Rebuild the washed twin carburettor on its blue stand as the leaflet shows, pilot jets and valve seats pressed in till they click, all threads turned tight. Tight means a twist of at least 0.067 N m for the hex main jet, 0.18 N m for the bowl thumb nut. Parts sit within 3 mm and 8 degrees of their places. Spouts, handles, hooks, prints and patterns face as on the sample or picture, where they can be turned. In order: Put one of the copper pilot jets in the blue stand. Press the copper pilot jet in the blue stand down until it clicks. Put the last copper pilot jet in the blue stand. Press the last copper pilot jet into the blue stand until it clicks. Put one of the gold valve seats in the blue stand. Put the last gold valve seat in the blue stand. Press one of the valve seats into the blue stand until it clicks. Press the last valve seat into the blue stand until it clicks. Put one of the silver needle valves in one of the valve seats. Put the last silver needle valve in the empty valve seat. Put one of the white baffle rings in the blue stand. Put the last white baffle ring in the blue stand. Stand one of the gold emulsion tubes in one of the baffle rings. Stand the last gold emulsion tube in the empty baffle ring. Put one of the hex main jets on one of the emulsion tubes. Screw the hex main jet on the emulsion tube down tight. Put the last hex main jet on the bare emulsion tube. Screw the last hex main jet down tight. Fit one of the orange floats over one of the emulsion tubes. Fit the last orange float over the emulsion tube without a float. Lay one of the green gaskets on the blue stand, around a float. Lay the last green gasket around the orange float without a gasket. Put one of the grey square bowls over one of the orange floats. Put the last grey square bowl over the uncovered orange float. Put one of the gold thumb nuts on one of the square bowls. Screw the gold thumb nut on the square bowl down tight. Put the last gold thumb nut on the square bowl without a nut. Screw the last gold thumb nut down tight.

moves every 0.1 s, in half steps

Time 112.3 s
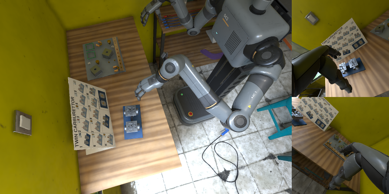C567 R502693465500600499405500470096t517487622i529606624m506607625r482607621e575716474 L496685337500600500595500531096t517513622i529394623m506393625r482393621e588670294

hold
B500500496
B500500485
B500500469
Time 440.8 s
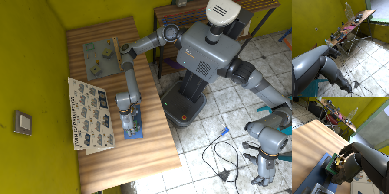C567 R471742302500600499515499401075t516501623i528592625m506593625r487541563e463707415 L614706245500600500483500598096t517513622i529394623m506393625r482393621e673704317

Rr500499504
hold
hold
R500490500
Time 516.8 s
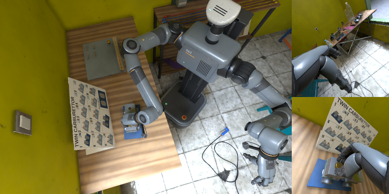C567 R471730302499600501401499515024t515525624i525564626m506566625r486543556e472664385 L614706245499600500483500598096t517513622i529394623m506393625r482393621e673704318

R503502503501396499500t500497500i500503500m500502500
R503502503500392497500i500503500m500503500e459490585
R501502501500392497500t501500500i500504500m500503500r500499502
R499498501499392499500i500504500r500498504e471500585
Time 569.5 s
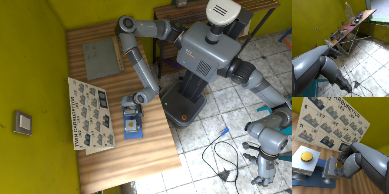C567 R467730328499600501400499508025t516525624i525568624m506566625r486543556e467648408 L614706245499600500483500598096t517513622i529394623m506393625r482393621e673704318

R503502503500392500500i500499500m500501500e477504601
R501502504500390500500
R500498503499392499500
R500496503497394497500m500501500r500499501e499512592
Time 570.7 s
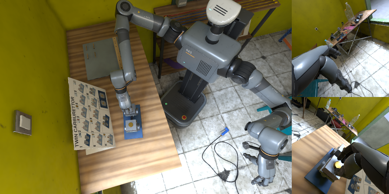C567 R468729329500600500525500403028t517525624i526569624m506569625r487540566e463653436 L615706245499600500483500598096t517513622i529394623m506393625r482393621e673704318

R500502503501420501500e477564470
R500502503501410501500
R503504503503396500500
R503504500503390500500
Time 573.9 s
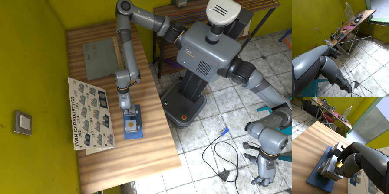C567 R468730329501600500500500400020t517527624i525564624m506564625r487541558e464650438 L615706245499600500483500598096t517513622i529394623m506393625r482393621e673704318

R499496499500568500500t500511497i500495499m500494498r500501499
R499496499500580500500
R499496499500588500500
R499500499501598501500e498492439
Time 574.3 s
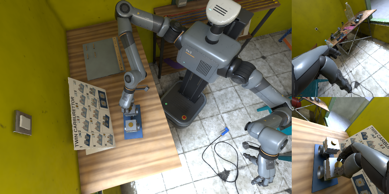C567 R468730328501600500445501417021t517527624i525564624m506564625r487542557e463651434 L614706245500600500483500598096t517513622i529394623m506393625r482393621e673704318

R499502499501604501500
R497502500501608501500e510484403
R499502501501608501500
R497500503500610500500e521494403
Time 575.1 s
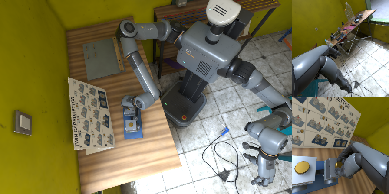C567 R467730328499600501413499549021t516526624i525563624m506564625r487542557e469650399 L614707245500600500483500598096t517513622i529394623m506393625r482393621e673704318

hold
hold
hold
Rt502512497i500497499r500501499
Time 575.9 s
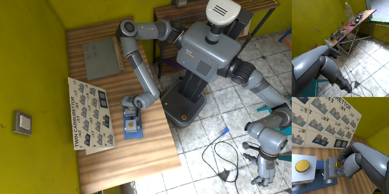C567 R467730328499600501409499542023t516525624i525565624m506565625r487542557e469649400 L614706245500600500483500598096t517513622i529394623m506393625r482393621e673704318

R501498501500406500500t499497500i500501500m500502500e478490573
R501500501500396500500t500497500i500502500m500502500
R501500501499394499500t500498500e480502598
R501502501499392499500t501500500i500502500m500503500r500499502
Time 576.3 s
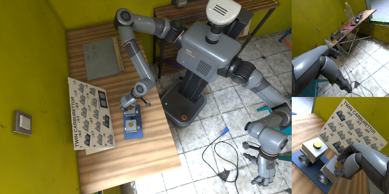C567 R468730328500600501409500458028t516522624i525567624m506567625r487542557e464649418 L614707245499600500483500598096t517513622i529394623m506393625r482393621e673704318

R501498501499390499500t500501500r500499505
R500494503496396498500t501502500i500502500r500499505e499512589
R497494503496404498500r500499506
R499498501497414500500e507494537
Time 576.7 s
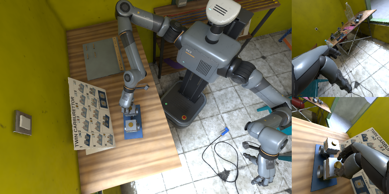C567 R468729329500600500463500407029t517524624i526569624m506570625r487540564e464651436 L614706245499600500483500598096t517513622i529394623m506393625r482393621e673704318

R497500500499422499500r500500503
R497498500499432499500r500500502
R497498500499438501500
R497500500500440503500e493514490
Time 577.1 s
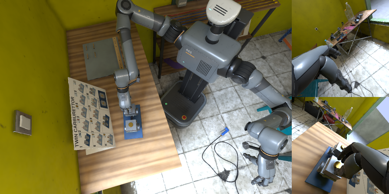C567 R468729329500600500513500401029t517524624i526569624m506570625r487540567e465649438 L614706245499600500483500598096t517513622i529394623m506393625r482393621e673704318

R499502501500434503500e482544490
R499502501501426501500e476562484
R500502503501420501500e477564470
R503504503503408500500
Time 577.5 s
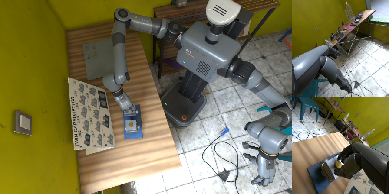C567 R468729329500600500558500419029t517524624i526569624m506570625r487540567e460660434 L614706245500600500483500598096t517513622i529394623m506393625r482393621e673704318

R503506503503396500500
R503504500503390500500
R500502500503390500500e506532398
R499502501501390501500
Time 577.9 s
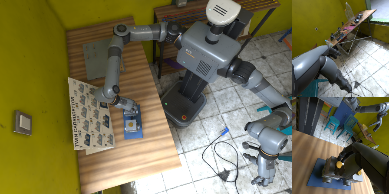C567 R468730329501600500600499495029t517524624i526569624m506570625r487540567e459669415 L614706245500600500483500598096t517513622i529394623m506393625r482393621e673704318

R499502501501390501500e524512400
R500504500503402503500e528500413
R499502499503418503500
R497500500503452503500
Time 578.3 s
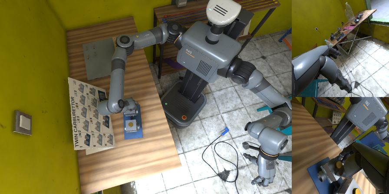C567 R468730329502600500582498558029t517524624i526569624m506570625r487540567e464671398 L615707245500600500483500598096t517513622i529394623m506393625r482393621e673704318

R499500501
R497500503500496503500
R499500501
hold
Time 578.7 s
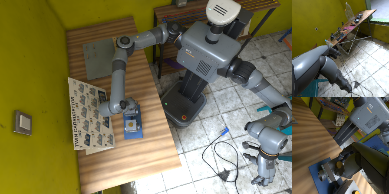C567 R467730329501600500579499561029t517524624i526569624m506570625r487540567e465671396 L614706245500600500483500598096t517513622i529394623m506393625r482393621e673704318

Rt500503499i500498500m500497499
R501500501500504500500t500506499i500496500m500494499
R501500501500512500500t500505500i500496500
R501500501500540500500t500499500i500496500m500495500e489494521
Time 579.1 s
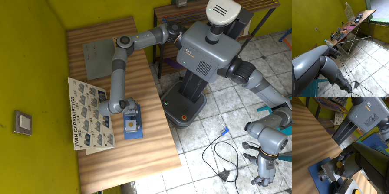C567 R468730329500600500582500558023t517526624i525566624m506566624r487540567e464671397 L614706245500600500483500598096t517513622i529394623m506393625r482393621e673704318

R501500501500570500500i500496500m500501500
R500500503500592500500t501503500i500500499m500499500e477486571
R500500503500602500500t501508499i500499499m500498499r500500499
R500498500499608499500t501511498i500497499m500495498r500500497e483476596
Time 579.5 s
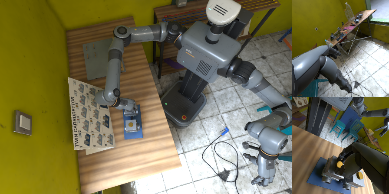C567 R468730329499600501599501487022t517527624i525565624m506566625r487540566e460668411 L614706245500600500483500598096t517513622i529394623m506393625r482393621e673704318

R501498499499610499500t501511497i500495499m500494497
R499496499497610500500m500493497r500500497
R496494498496610498500m500493498r500500497e509460591
R496494498496594498500t500509498r500500497e516450564
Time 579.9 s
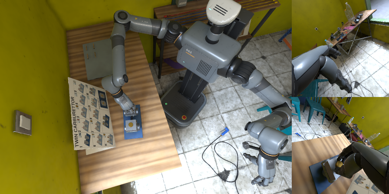C567 R468731329500600501559501419020t517529623i525565624m506566625r487540562e460661431 L615706245499600500483500598096t517513622i529394623m506393625r482393621e673704318

R496494496497578500500r500500497e520446542
R496492496497568500500e522444523
R494492497497564500500r500501497
R496492498497564500500
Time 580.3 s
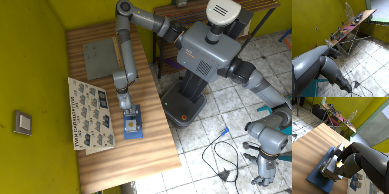C567 R468731329501600501517501401020t517528624i525564624m506565625r487541559e464651437 L615706245499600500483500598096t517513622i529394623m506393625r482393621e673704318

R497494497499562501500
R497494497500564500500r500501499
R496494498500574500500
R496494498499586501500
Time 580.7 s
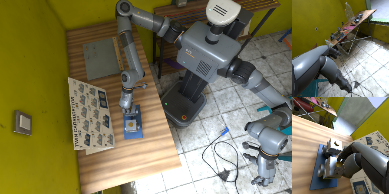C567 R468730328501600501459501409020t517527624i525564624m506564625r487542557e464651437 L614706245500600500483500598096t517513622i529394623m506393625r482393621e673704317

R497498500499596501500e497494450
R497500500501604501500
R497502500503608500500
R497500500501608501500e514486399
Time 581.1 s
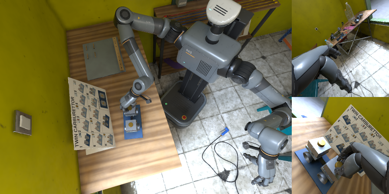C567 R468730328500600500407500464020t517527624i525564624m506564625r487542557e463650423 L615706245500600500483500598096t517513622i529394623m506393625r482393621e673704318

R497500503501610501500
R497500503503610500500e524498403
R497500503501600499500
R498500504500584500500
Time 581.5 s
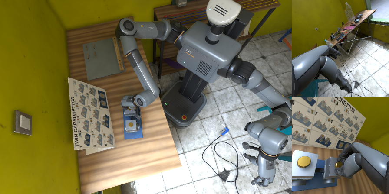C567 R467730328500600501408500540020t516527624i525563624m506564625r487542557e468649403 L614707245500600500483500598096t517513622i529394623m506393625r482393621e673704318

R500500503500554500500
R500500503503522500500
Rt501509498i500498500m500497499r500501499
R500500503500500500500i500499500
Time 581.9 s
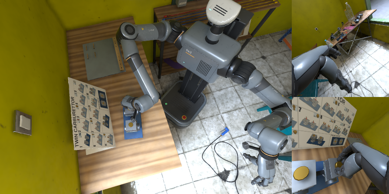C567 R467730328499600501416499555021t516527624i525564624m506564625r486543557e469651398 L614707245500600500483500598096t517513622i529394623m506393625r482393621e673704318

Rt501510498i500498500
R500500503m500496498
R500498503500496500500t500504499i500499500m500498499
R501496501500492500500t500499500i500500499m500501500
R501496501500470500500i500501500e497488520
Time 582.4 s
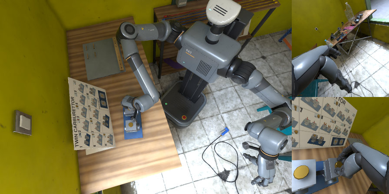C567 R467730328499600501415499553022t517526624i525564625m506565625r486543556e469651398 L614707245500600500483500598096t517513622i529394623m506393625r482393621e673704318

R501496501500436500500t500498500i500502500m500502500
R501496501500412500500t500498500i500503500m500502500
R501500501499398499500t500498500m500502500e478494584
R501502501499392499500t500499500i500502500m500503500r500499503
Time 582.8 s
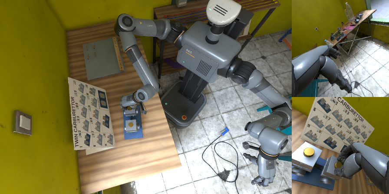C567 R468730328499600501400500495027t517524624i525567624m506567625r486543556e466648411 L614706245499600500483500598096t517513622i529394623m506393625r482393621e673704318

R501500501500390500500m500502500r500498506
R501498501499390499500t500501500r500497507e490512603
R501494501496392498500i500501500r500499506
R499494501496400498500r500500504
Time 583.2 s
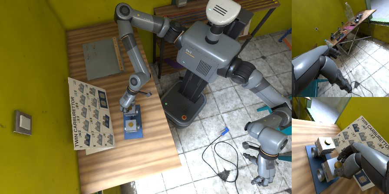C567 R468729328500600501436501423028t517524624i525568624m506569625r487540564e463651432 L614706245499600500483500598096t517513622i529394623m506393625r482393621e673704318

R499498501497412500500r500500503e507494545
R499500501497420500500
R499498499497428500500
R496498498499436501500
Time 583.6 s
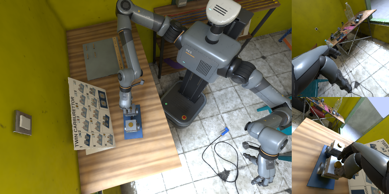C567 R468729329500600500493500400028t517524624i526569624m506569625r487540567e465649438 L614706245500600500483500598096t517513622i529394623m506393625r482393621e673704318

R497498500500440503500e496508490
R499500501501436501500e485536490
R500504503501430501500e478554485
R500502503501426501500e477562475
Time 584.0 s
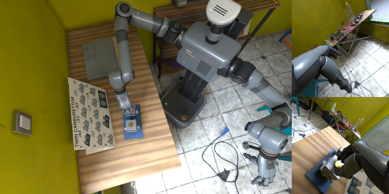C567 R468729329500600500540500408028t517524624i526569624m506569625r487540567e462655436 L614706245499600500483500598096t517513622i529394623m506393625r482393621e673704318

R500502503503416500500
R503504503503400500500
R503504500503392500500
R501504499503390500500
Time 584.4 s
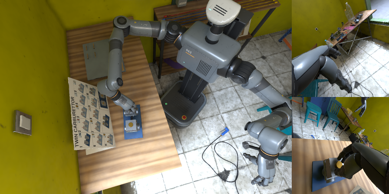C567 R468730329500600500590500457028t517524624i526569624m506569625r487540567e459666422 L614706245500600500483500598096t517513622i529394623m506393625r482393621e673704318

R500502500501390501500e512526398
R499502501501388501500
R497502500501396501500e528504410
R499504499503410503500
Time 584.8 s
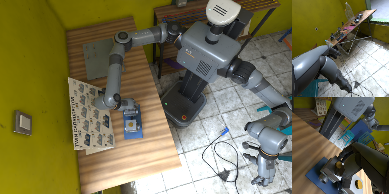C567 R468730329502600500593498536028t517524624i526569624m506569625r487540567e462671402 L614706245500600500483500598096t517513622i529394623m506393625r482393621e673704318

R499500499501438504500
R499500501501472504500
hold
hold
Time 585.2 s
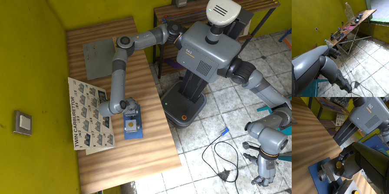C567 R468730329501600500580499561028t517524624i526569624m506569625r487540567e465671396 L614706245500600500483500598096t517513622i529394623m506393625r482393621e673704317

R499500501501500501500
hold
R500500500500502500500t500506500i500496500m500495500
R500500500500506500500
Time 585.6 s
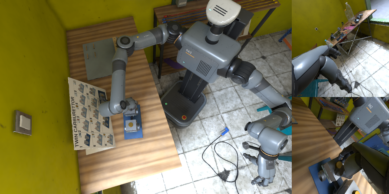C567 R468730329500600501580499560026t517525624i525568624m506568625r487540567e465671396 L614706245499600500483500598096t517513622i529394623m506393625r482393621e673704317

R501500501500528500500t500503500i500496501m500494500e494492517
R501500501500558500500t500500499i500496500m500499499
R501500501500584500500i500495500m500500499
R501500501500600500500t501506499i500498499m500497499e478482584
